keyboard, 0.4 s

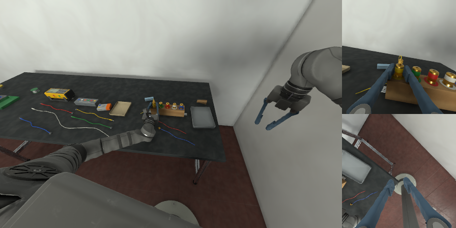R 405 384 316, 0 100 0, 69 0 -73, 28. L -124 548 627, 6 0 100, 100 0 -6, 24. Camera 628, 0 72 70, 100 0 0

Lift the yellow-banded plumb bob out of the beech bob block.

L> r25 x24
